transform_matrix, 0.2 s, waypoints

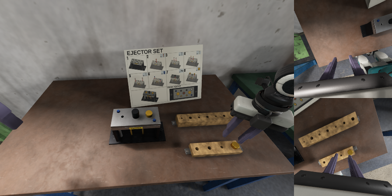R 362 -325 94, 0 1 -100, -47 -88 -1, 42. L 318 356 259, 0 0 -100, -10 -100 0, 50. Base. Camera 151 0 507, 71 0 -71, 0 -100 0
right matrix: 0.880 -0.474 0.002 0.362 -0.474 -0.880 0.007 -0.325 -0.002 -0.008 -1.000 0.094; gripper: 0.042
left matrix: 0.995 -0.097 -0.001 0.318 -0.097 -0.995 -0.001 0.356 -0.001 0.001 -1.000 0.259; gripper: 0.050
base: 0.000 0.000 0.000

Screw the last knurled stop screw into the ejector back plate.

right matrix: 0.923 -0.385 0.003 0.356 -0.385 -0.923 -0.001 -0.353 0.003 0.000 -1.000 0.074
left matrix: 0.995 -0.097 -0.002 0.318 -0.097 -0.995 0.001 0.356 -0.002 0.000 -1.000 0.259; gripper: 0.051
base: 0.000 0.000 0.001
